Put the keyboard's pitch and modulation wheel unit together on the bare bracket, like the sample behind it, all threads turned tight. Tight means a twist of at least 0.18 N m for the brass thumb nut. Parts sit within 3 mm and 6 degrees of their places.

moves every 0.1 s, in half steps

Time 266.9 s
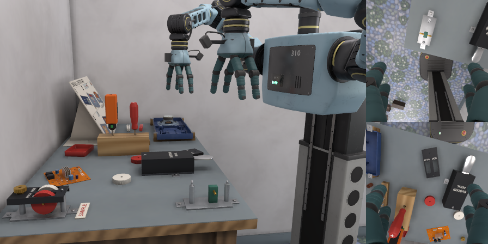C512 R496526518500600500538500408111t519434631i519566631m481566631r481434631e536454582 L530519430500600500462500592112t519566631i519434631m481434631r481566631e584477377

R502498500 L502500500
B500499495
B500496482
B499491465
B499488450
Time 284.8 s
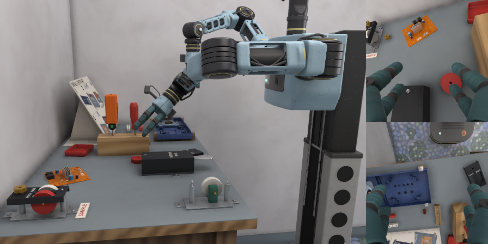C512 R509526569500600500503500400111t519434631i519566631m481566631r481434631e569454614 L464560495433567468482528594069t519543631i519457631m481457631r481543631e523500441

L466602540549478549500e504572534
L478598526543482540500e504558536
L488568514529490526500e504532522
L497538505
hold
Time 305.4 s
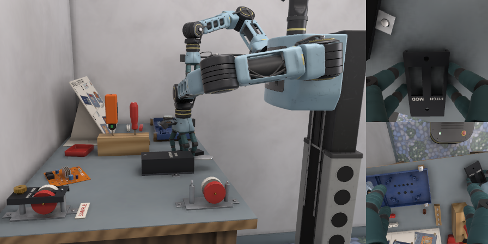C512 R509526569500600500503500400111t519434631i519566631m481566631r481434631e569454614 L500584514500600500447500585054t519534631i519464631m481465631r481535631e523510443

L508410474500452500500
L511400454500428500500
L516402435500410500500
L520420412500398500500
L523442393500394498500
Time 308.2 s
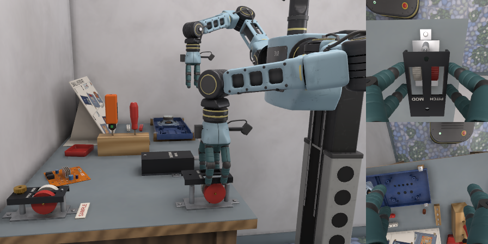C512 R510526569500600500503500400111t519434631i519566631m481566631r481434631e569454614 L518570423499600500512500401054t519534631i519464631m481465631r481535631e581501380

hold
hold
hold
L502500502
L505502503
L509506503498498500500
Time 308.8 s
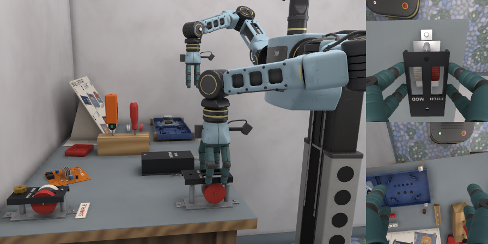C512 R510526569500600500503500400111t519434631i519566631m481566631r481434631e569454614 L519570423499600500512500401054t519534631i519464631m481465631r481535631e581501380

L509508505
L509510503
L504512501
L504512501
L502514500
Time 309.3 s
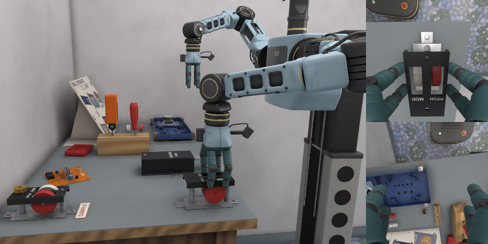C512 R510526569500600500503500400111t519434631i519566631m481566631r481434631e569454614 L519572424499600500513500401054t519534631i519464631m481465631r481535631e581502380

L502512500
L502512500
L502512502500500500500
L502514502
L502514502
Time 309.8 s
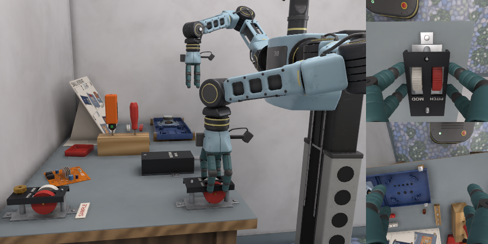C512 R510526569500600500503500400111t519434631i519566631m481566631r481434631e569454614 L519575424500600500513500401054t519534631i519464631m481465631r481535631e581502381

L502512502
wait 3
Lt500493499i500511498m500512498r500488498
Lt500499500i500502500m500502500r500498500
Lt500502500i500498500m500498500r500502500
Lt500504500i500496500m500496500r500504500
Lt500507500i500493500m500493500r500507500
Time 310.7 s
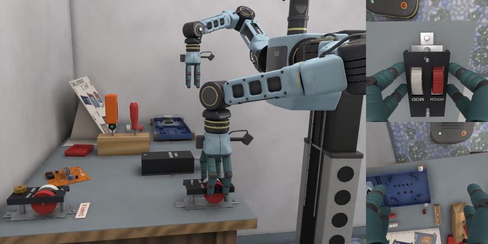C512 R510526569500600500503500400111t519434631i519566631m481566631r481434631e569454614 L520576424500600500513500401058t519537631i519462631m481463631r481538631e580502381

Lt500507500i500493500m500493500r500507500
Li500496500m500495500r500504500
Lt500502500m500498500
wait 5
L502500500
hold
hold
hold
L502486502
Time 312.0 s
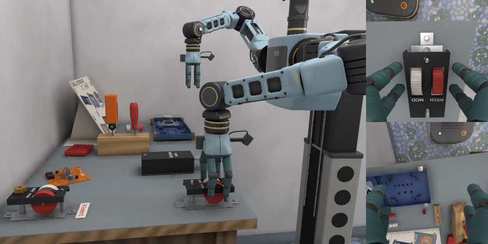C512 R510526569500600500503500400111t519434631i519566631m481566631r481434631e569454614 L520577424500600500513500401070t519543631i519457631m481457631r481543631e580502381

L502472502
L500460502
L502452500
L502446500
L502444500
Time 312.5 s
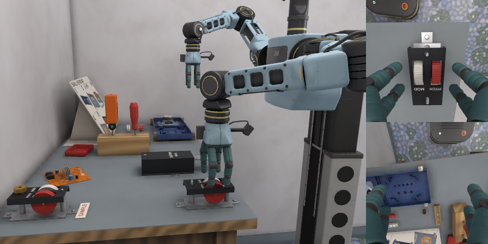C512 R510526569500600500503500400111t519434631i519566631m481566631r481434631e569454614 L520569424499600500513500401070t519543631i519457631m481457631r481543631e582501380

L502458500
hold
hold
hold
hold
hold
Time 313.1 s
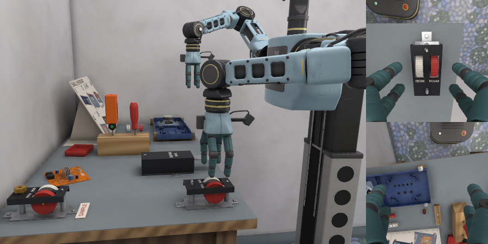C512 R509526569500600500503500400111t519434631i519566631m481566631r481434631e569454614 L520564424499600500513500401070t519543631i519457631m481457631r481543631e583501380

L502498502 B506499500
B517496500
B530494500
B540492500
B548490499
